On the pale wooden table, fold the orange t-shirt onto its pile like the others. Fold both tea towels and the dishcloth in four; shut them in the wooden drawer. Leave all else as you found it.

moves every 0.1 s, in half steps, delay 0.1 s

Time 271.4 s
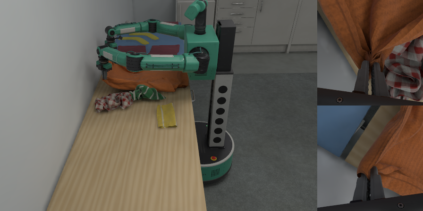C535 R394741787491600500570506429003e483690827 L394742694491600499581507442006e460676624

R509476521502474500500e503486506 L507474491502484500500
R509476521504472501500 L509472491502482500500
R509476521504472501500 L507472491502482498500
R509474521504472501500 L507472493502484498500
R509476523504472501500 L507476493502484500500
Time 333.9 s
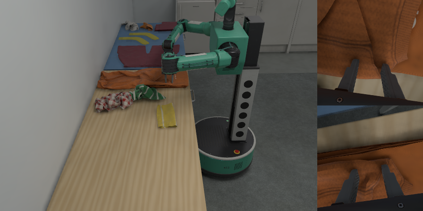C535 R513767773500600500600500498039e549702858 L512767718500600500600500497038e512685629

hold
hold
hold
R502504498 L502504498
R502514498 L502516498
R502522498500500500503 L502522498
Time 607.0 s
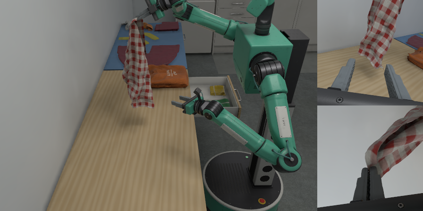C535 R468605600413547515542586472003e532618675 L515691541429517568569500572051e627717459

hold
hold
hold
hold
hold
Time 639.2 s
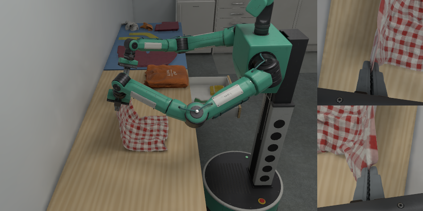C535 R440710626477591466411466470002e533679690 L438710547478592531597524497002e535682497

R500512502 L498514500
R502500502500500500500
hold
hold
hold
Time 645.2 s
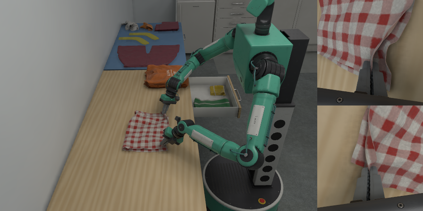C535 R500771622467592478423460450002e566714714 L495771548440577524579562498002e592720468

R502496500505500495500 L504498502
R502496500502500496509 L504498501500500500506
R502494500502500496500e487490494
R502494500504500497500 L502498502
R502496500502500496500
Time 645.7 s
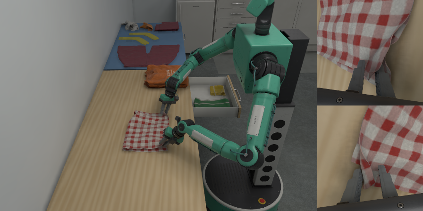C535 R500771622470594481422465449029e563713712 L496771548441577524579562498018e592720468

hold
hold
hold
R500496500505498495510 L508498499498502500500
R496492498507498489528 L516498498498502500503
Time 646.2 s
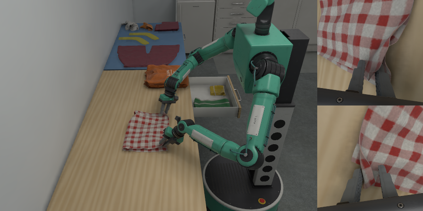C535 R500771622472594482421467448030e562712712 L496771548441577524579561498018e592720468

R497492496512500481500 L522496499
R500498498515500476500 L527494497
R504510501515500476500 L529492498
R510520503515500478500 L531490498
R515518510512500481500 L530486500499500496500
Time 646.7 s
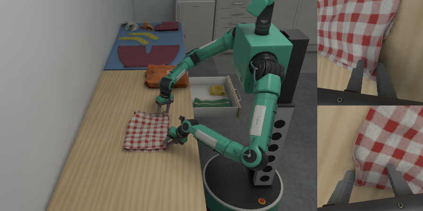C535 R499772621490599494417489445057e555710704 L502770548441577524579561497021e596719466

R522512515508500487494 L529482498499500494500
R530506520505500493500 L525480497499498492500
R535502523502500496492 L520480499497498492504
R535502525502500498500 L514478498497502492500
R533502524500500498488 L510478499497508492507
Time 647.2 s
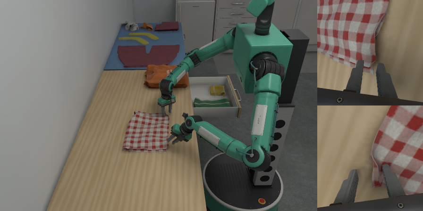C535 R506774626499600500417499445042e555711704 L508766547446581522583556497025e597716463

R531500522500500500500e513496528 L508476499497510490500
R532496520 L508472499497512490505
R522486515 L506470499495512489500
R513474508 L504468499493512489500
R505466505500498500500 L504472499493512489500
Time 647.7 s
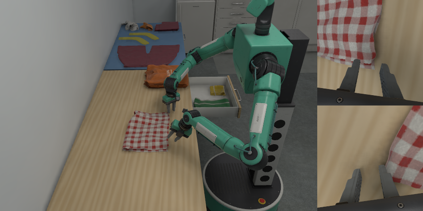C535 R513773631500600500417500445030e559710711 L510759546456587524587548486034e592711460

R502462502500496500500 L504476499495510491505
R496460498500492500500 L504480499495510491500
R493460493500488500500 L502480498497510494500
R489462491500488500500 L502484498497508494500
R487462490500490500500 L502486498497508494504
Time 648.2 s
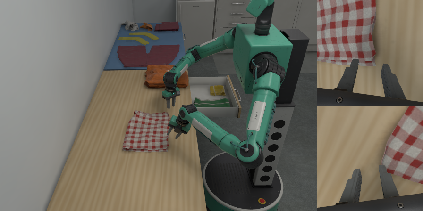C535 R512763630499600500421500439030e557707712 L510753545465591524588540476039e587707459

R487464490500490500500 L502488500499508496500
R485466490500490500500 L500486500499506496500
R485466490500492500500e477478487 L500488500497506496500
R487466490500494500500 L502488500499506496500
R489472491500494500500 L502490500498504498500
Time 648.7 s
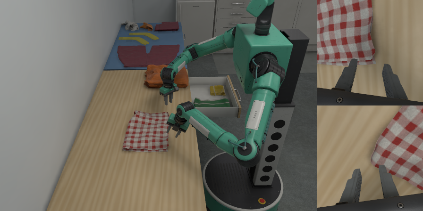C535 R507754627500600500426500433030e552702709 L510750545471593524588535470043e584705459

R493480493 L502492500498502498500
R498490498500498500500
R502496502
hold
hold
hold
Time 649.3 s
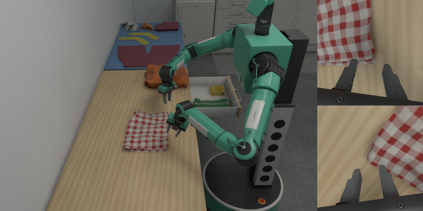C535 R506751626500600500428500431030e550700708 L510749545473593524588534468043e583704459

B507501503
B519503509
B532505515
R492504497 B542507520
B548508523
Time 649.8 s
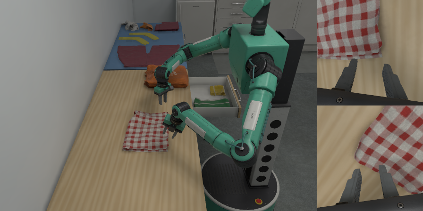C535 R496750620500600500430500429030e540700704 L503749540472593523589534471043e579704457

B548508523
B545507521
B536505517
B524504512
B512502506
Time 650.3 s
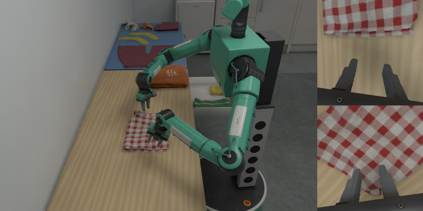C535 R471751605500600500435500424030e508700692 L484750525471593521591534478043e567704449

hold
L506496503
hold
hold
hold
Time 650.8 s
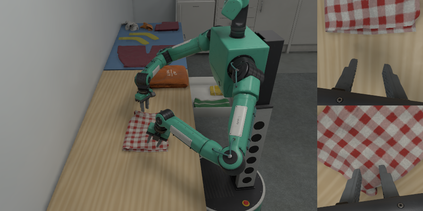C535 R470750605500600500436500423030e504700691 L484749525470593521591534478043e566704448

hold
hold
hold
hold
R499498508500492500500
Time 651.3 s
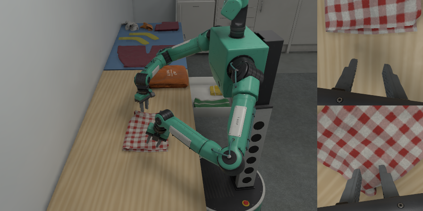C535 R470751604500600500436500423030e504700691 L483749524470593521591534478043e565704448

R498498514500482500503
R497498522500474500500
R495498526500468500504
R492498527500464500500
R492498527500464500500
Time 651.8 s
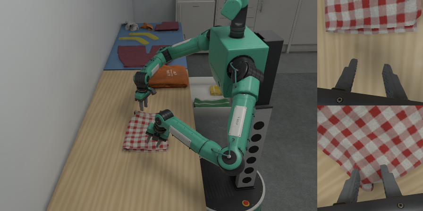C535 R468750609500600500454500411036e505698694 L483749524470593521591534478043e565704448

R494498528498466500500
R494498528498464500504
R494500528500464502500
R495500526500466502500
R495498522500474500500e500484514
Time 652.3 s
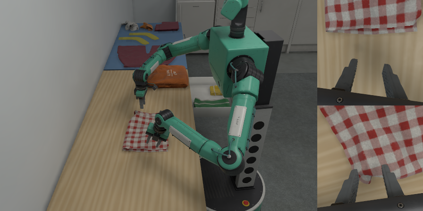C535 R466751616500600500485500401040e506695700 L483749524470593521591534478043e565704448

R498498516500482500500
R499498508500490500500
hold
hold
hold
R501502510494500501497
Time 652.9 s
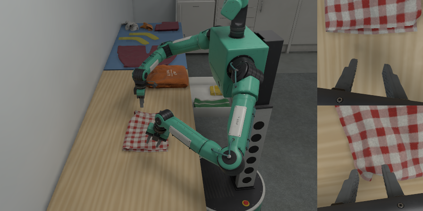C535 R466751619500600500497500400040e507692702 L483749524470593521592534478043e565704448

R499506522486500500492
R498510534478500499500
R495512540472500500494
R495514542469500502500
R495516540467500502493
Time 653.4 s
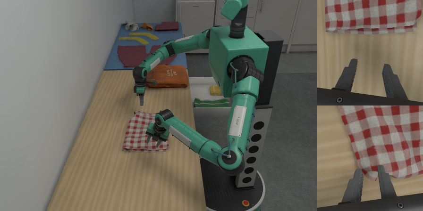C535 R465753625500599485497485401026e514693712 L483749525470593521591534478043e565704448

R496516534467500502500
R494516528466500502494
R495518520466500502500
R494518513466500502497
R493524507467502502500
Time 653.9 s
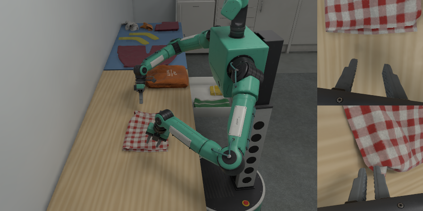C535 R463758633499590456498456410013e528696724 L483749525470593521591534478043e565704448

R492530503468500500500
R494536499468500500500e521530495
R494540497466500502491e519536490
R494536497466500502500
R496528498467500502500
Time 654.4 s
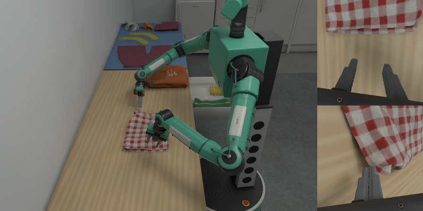C535 R461767634499572430498430428000e535703724 L483749525470593521591534478043e565704448

R498516488475502503500
R501510474484502502500
R499504460492500501500
R500502452
R499498447500500500500
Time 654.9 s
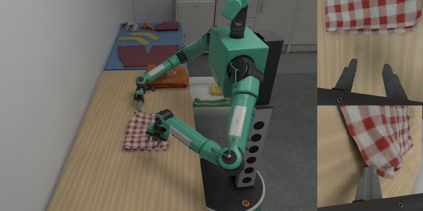C535 R460772628498556417498417444000e538712719 L483749525470593521591534478043e565704448

R498498449
R497498459
R499498474
R502498488
R502498496
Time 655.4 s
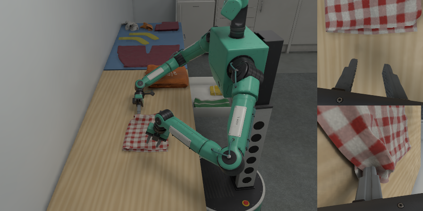C535 R459772617498556417498417444000e534715714 L483749525470593521591534478043e565704448

hold
hold
R501498510
R501498520
R500500532
R501500538e506490513
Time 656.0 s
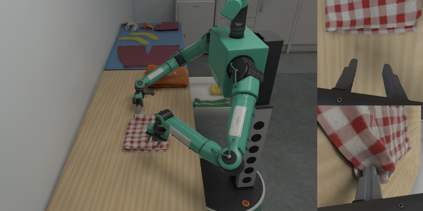C535 R459772618498556417498417444000e534715714 L483749524470593521592534478043e565704448

R501500542e506488515
R500500544
R501500542
R501500540
R502500533
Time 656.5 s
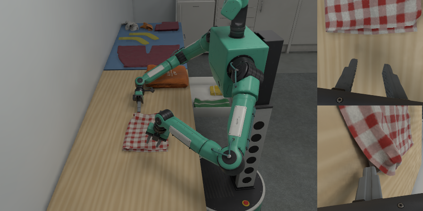C535 R459772629498556417498417444000e537712719 L483749525470593521592534478043e565704448

R501498522
R501498510
hold
hold
hold
hold
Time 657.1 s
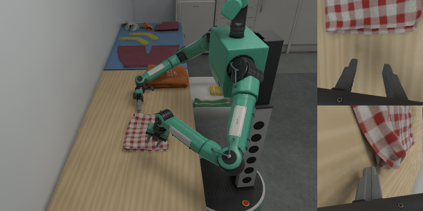C535 R459773635498556417498417444000e539711720 L483749525470593521591534478043e565704448

R500500498
hold
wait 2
R502488502506500501510
R500478502514500500500
R498468500524500499500
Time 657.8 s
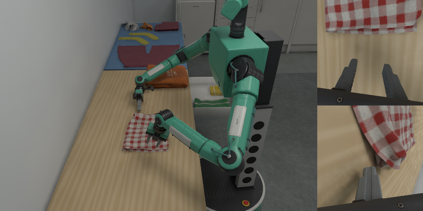C535 R458772634498558418498418442000e538711720 L483749525470593521592534478043e565704448

R498464498530500500517
R496462498532500500500
R497466496533498498524
R497472494533498498500
R495478493532500500504
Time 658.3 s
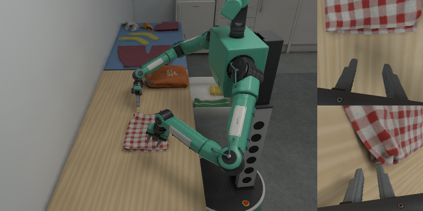C535 R457763634498577436498436423024e531700723 L483749525470593521591534478043e565704448

R495482491532500500500e456474480
R496486487533500498503
R496488483533500498500
R495488479532500500504
R493488475532500500500
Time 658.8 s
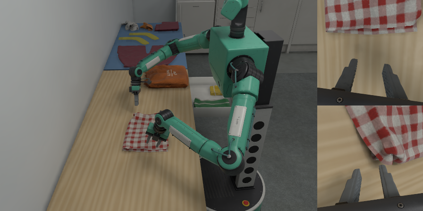C535 R455759631499592462497462408031e520694718 L483749525470593521592534478043e565704448

R494490471533500498503
R492492467533500498500
R490494464532500500500
R494496471526500499500
R496496481518500500500
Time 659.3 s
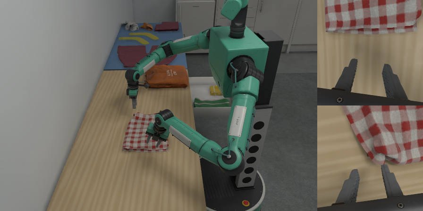C535 R452757623500600491497491400038e507692703 L483749524470593521592534478043e565704448

R499498492
R502498498502500500503
hold
hold
hold
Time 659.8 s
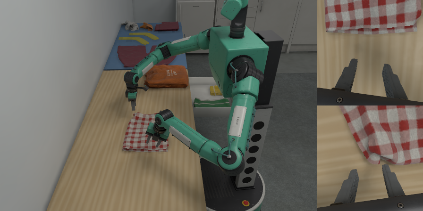C535 R452757621500600500497500400041e503692698 L483749524470593521592534478043e565704448

hold
R502508500
R502518500500500500497
R502528498
R500534498
R502538498
R502536498
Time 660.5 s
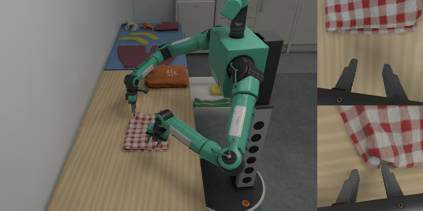C535 R452763620500600500497500400038e504694696 L483749524470593521592534478043e565704448

R502526498502500500500e498506488
R502518500
R502508500500500500500
hold
hold
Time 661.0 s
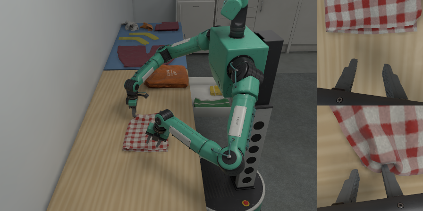C535 R452770620500600500497500400038e504696694 L483749524470593521591534478043e565704448

hold
hold
R502500500500500500495
hold
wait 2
R502498502500500500490
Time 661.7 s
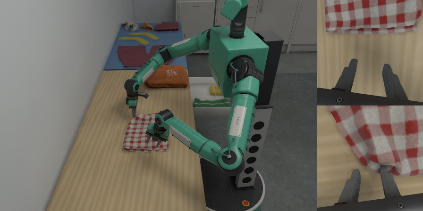C535 R452770620500600500497500400033e504697694 L483749524470593521591534478043e565704448

hold
hold
R502498500
R502498500500500500491
hold
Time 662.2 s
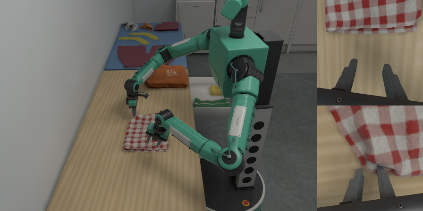C535 R452770620500600500497500400015e504697694 L483749524470593521591534478043e565704448

hold
hold
R502498500500500502493
hold
hold
hold
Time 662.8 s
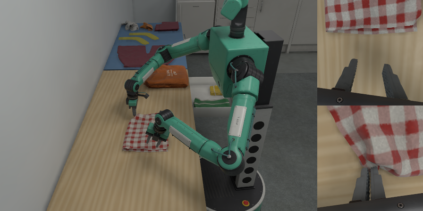C535 R452770620500600500497500400004e504697695 L483749524470593521591534478043e565704448

R502498500500500500495
hold
hold
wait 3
R502504500
R502510500498500500500
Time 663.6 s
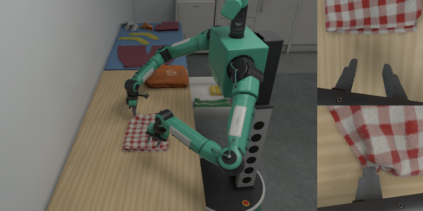C535 R452770620500600500497500400000e504697694 L483749524470593521591534478043e565704448

R504514501
R504512501
R502512500
R502510500
R502506500
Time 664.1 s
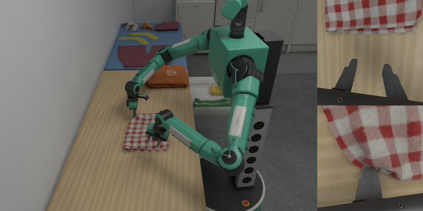C535 R452774619500600500497500400000e505698694 L483749524470593521591534478043e565704448

R502502500
hold
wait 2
R502504500
R502506500
R502506500
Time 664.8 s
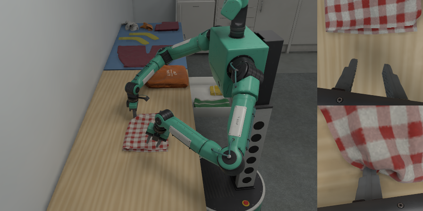C535 R452775619500600500497500400000e505699694 L483749524470593521591534478043e565704448

hold
hold
R502500502
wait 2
R502502500
hold
